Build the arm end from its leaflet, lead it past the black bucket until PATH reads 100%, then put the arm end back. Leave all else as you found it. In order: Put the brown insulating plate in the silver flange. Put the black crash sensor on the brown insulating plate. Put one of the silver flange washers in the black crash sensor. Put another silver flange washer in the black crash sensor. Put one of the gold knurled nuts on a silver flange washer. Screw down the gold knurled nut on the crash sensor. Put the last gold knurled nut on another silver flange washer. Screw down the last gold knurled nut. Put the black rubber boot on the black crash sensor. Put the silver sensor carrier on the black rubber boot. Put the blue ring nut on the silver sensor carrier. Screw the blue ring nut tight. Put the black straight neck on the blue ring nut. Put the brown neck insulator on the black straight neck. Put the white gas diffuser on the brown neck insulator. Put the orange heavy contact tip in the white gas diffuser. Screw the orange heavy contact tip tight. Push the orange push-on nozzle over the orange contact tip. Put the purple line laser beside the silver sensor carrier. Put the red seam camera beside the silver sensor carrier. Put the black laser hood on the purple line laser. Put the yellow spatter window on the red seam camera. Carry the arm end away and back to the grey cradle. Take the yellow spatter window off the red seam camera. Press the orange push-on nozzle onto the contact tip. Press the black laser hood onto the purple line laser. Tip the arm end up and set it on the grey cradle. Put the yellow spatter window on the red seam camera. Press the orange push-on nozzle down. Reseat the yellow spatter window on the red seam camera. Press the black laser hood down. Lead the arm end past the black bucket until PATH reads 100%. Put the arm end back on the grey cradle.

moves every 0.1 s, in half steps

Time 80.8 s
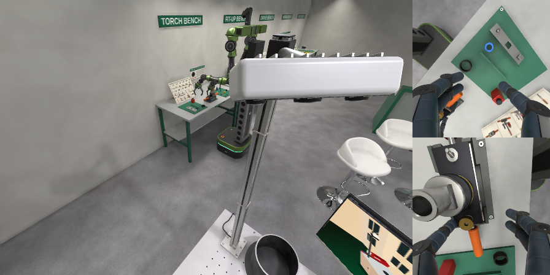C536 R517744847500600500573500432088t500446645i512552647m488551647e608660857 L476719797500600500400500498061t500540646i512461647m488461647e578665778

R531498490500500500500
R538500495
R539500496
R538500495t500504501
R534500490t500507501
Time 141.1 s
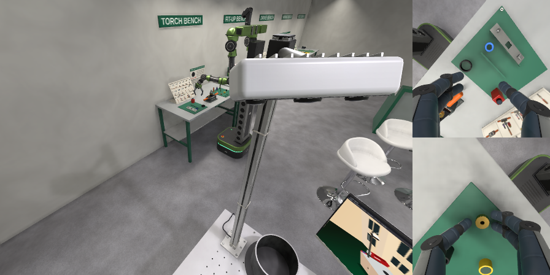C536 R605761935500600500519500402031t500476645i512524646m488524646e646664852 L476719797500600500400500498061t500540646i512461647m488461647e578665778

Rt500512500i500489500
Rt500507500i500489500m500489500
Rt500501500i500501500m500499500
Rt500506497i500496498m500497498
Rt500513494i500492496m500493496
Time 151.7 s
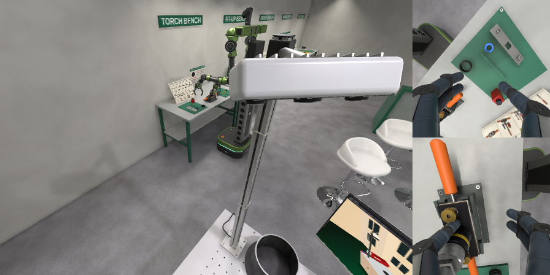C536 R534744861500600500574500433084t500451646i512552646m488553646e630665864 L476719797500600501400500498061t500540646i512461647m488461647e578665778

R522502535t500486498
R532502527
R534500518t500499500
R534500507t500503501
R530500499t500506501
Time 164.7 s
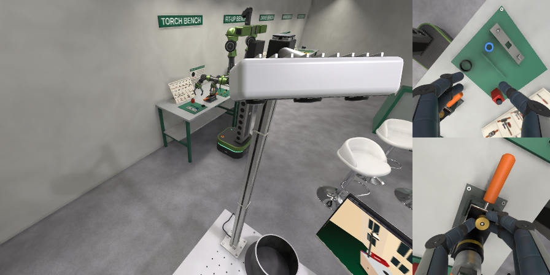C536 R528745873500600500598500481015t500484644i512516645m488515645e628665866 L476719797500600500400500498061t500540646i512461647m488461647e578665778

R503498499500548500500i500480491
R504498501500582500500t500528485i500479491m500478490
R504498501502606501500i500480491
R504496501502620501500
R504496501503626502500
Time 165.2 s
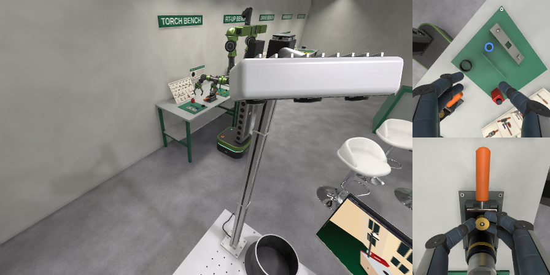C536 R528745873501600499579499439013t500484643i512514645m488514645e624664865 L476719797500600500400500498061t500540646i512461647m488461647e578665778

R504496501503616502500t500518492i500488495m500487494
R504496501503582502500t500503499i500498499m500498499
R503496499503534499500t500499500i500501500m500501500
R503498499503474499500t500498500i500502500m500502500
R500498500500424500500
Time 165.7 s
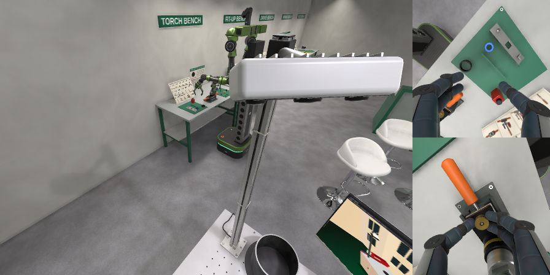C536 R528745873500600500544500410018t500481644i512516645m488516646e618663864 L476719797500600500400500498061t500540646i512461647m488461647e578665778

R500498500500392500500i500501500
R500498500500380500500
R501498498501380503500
R500498500501390503500t500497501i500499501m500499501
R499498502501420506500m500498501
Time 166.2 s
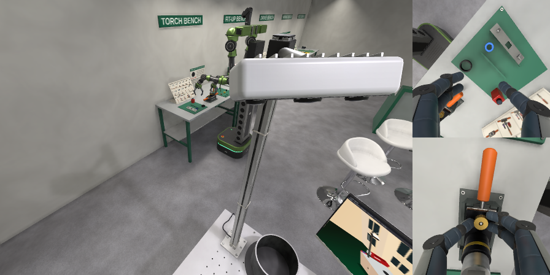C536 R528745873502600500593498462020t500480644i512517645m488517646e627665866 L476719797500600500400500498061t500540646i512461647m488461647e578665778

Rt500497501i500498501m500497501
R501498503501480503500t500498501i500497501m500496501
R502498501500498500500t500504499i500497499m500496499
R502498501500532500500t500518494i500487495m500487495
R502498501500566500500t500529486i500479490m500479489
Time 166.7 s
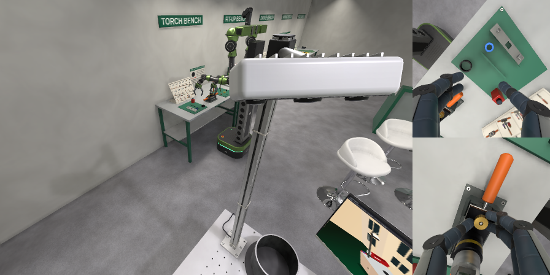C536 R528745873500600500598500479017t500480644i512515646m488513646e628665866 L476719797500600500400500498061t500540646i512461647m488461647e578665778

R502498501500596500500t500524488i500481491m500481490
R502498501502614501500t500520492i500484494m500483493
R502496501502622501500t500522490i500482492m500481492
R503496502503624502500t500520491i500483493m500483493
R503496502503598502500t500509496i500493497m500493497
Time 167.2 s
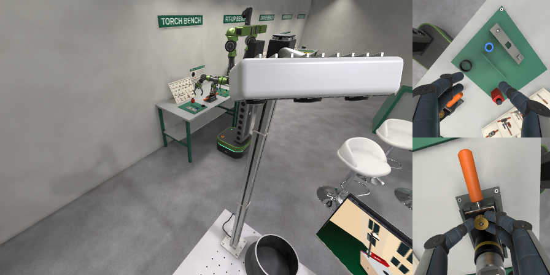C536 R528745873501600499562499421014t500482644i512513645m488512646e621664865 L476719797500600500400500498061t500540646i512461647m488461647e578665778

R503496502503564502500t500499500i500501500m500501500
Rt500498500i500502500m500502500
Rt500498500i500503500m500502500
R502498501
Rm500500499
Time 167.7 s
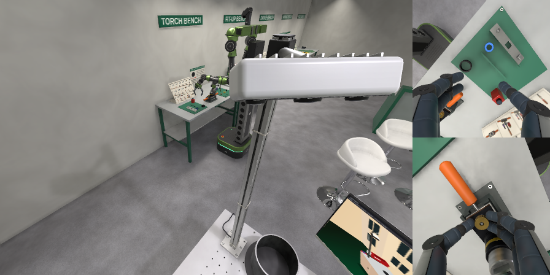C536 R528745873500600500537501407020t500480644i512517646m488516646e617663864 L476719797500600500400500498061t500540646i512461647m488461647e578665778

Rt500502500m500499499
hold
R503498499500498500500
R503498499500470500500
R503498499500432500500t500501500m500498499
R503500499500400500500
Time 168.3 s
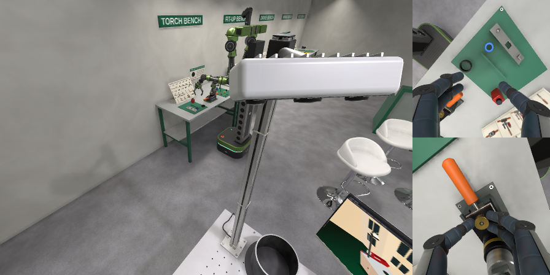C536 R528745873500600500548500412019t500481644i512517646m488516646e619663864 L476719797500600500400500498061t500540646i512461647m488461647e578665778

R501498498500382500500t500502499
R501500498499378502500
R501498498499382502500t500503499
R500498500499402504500t500497501i500497501m500503501
hold
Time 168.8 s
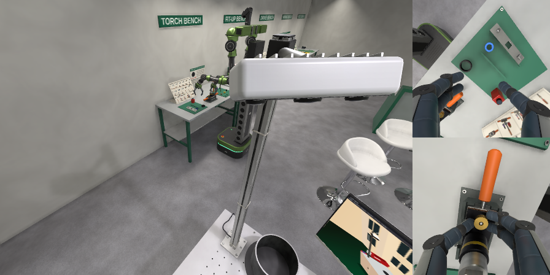C536 R528745873502600500595498468019t500480644i512517646m488515645e627665866 L476719797500600500400500498061t500540646i512461647m488461647e578665778

Ri500497501
Rt500498501i500495500
R500498500500514500500t500510497i500491497m500492498
R502500501500548500500t500523490i500482491m500482493
R500498500500582500500t500531484i500475487m500476489
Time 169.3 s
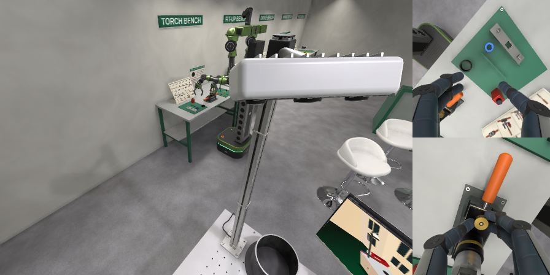C536 R528745873500600500597500475015t500482644i512514646m488514645e628665866 L476719797500600500400500498061t500540646i512461647m488461647e578665778

R500498500500606500500t500526487i500478489m500480491
R502496501502618501500t500521491i500482492m500484494
R502496501503626502500t500522490i500480491m500482493
R502496501503614502500t500525487i500477489m500480491
R501496503503582502500t500527486m500479490
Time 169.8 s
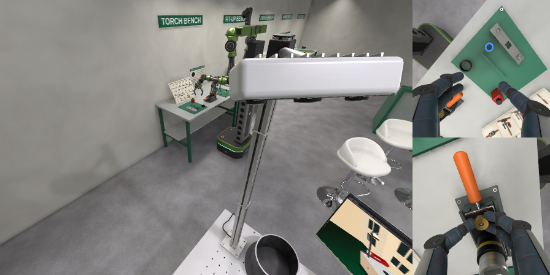C536 R528745873501600499555499417013t500483643i512513646m488513645e620664865 L476719797500600500400500498061t500540646i512461647m488461647e578665778

Rt500526487
Rt500523489i500480491m500482492
Rt500520491i500482492m500484493
Rt500518493i500483493m500486494
Rt500521491i500481492m500483493
Rt500523490i500479491m500482492
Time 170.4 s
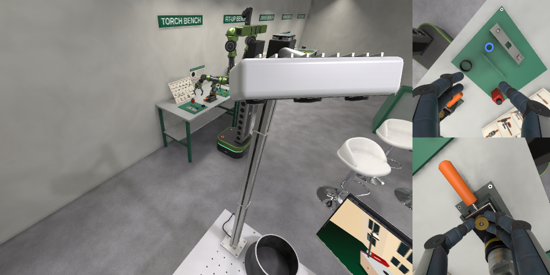C536 R528745873500600500538500408013t500483643i512513646m488513645e617663864 L476719797500600500400500498061t500540646i512461647m488461647e578665778

Rt500517492i500484493m500486494
Rt500506498i500494498m500495498
Rt500499500i500501500m500501500
Rt500498500i500502500m500502500
Rt500497500i500502500m500502500
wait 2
Rt500502500i500500499
R503500499500494500500
R503500499500464500500m500500499
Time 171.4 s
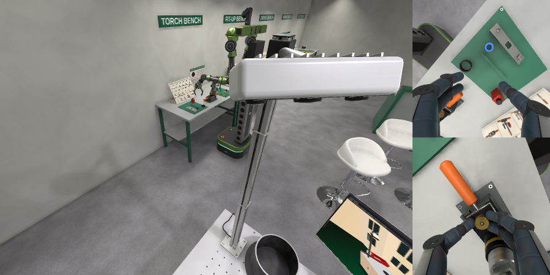C536 R528745873500600500539500408019t500481644i512517646m488517646e617663864 L476719797500600500400500498061t500540646i512461647m488461647e578665778

R503500499500426500500
R503500499500396500500t500501500
R501498498500382500500t500502499
R502498497499378502500
R501498498499382502500t500497502i500499501m500501502
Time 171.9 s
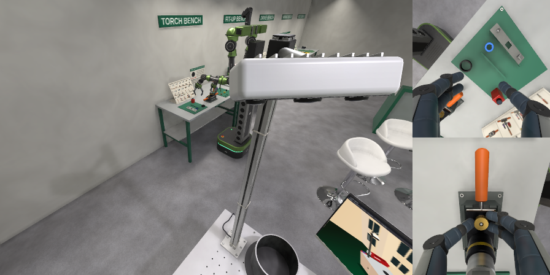C536 R528745873502600500588498452019t500481644i512517646m488517645e625664865 L476719797500600500400500498061t500540646i512461647m488461647e578665778

R498496499499410504500i500497501m500499502
Ri500496500m500498501
Ri500498500m500496500
R500498500501494503500t500499500i500500499m500495500
R500498500500520500500t500504499i500496499m500498500
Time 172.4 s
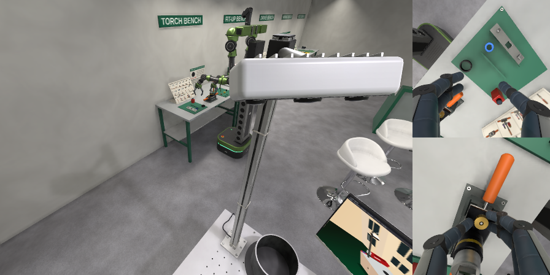C536 R528745873500600500598500481022t500477646i512517647m488515647e628665866 L476719797500600500400500498061t500540646i512461647m488461647e578665778

R502498501500548500500t500517494i500486495m500489496
R502498501500572500500t500528487i500478490m500480490
R502498501502586501500t500531483i500474487m500476487
R500498500501572503500t500529484
R500496500i500475488m500477489
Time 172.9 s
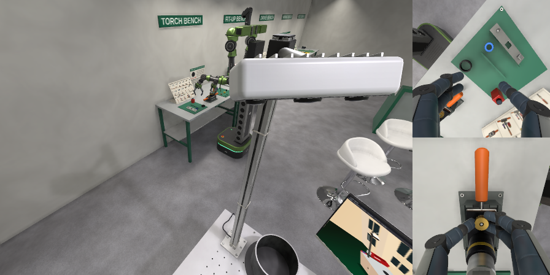C536 R528745873500600500581499442013t500483644i512513646m488513646e625664865 L476719797500600500400500498061t500540646i512461647m488461647e578665778

hold
R500496500502508501500
hold
hold
hold
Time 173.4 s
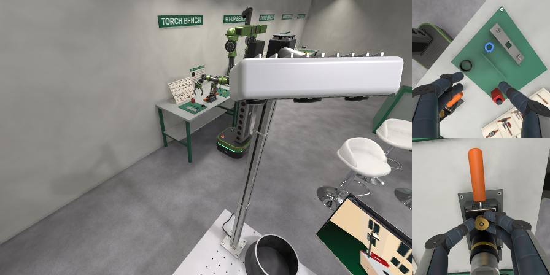C536 R528745873500600500577500437013t500483644i512513646m488513646e624664865 L476719797500600500400500498061t500540646i512461647m488461647e578665778

R502496501500528500500
R502496501500556500500
R502496501500580500500
R504496501502584501500
R502496501502564501500
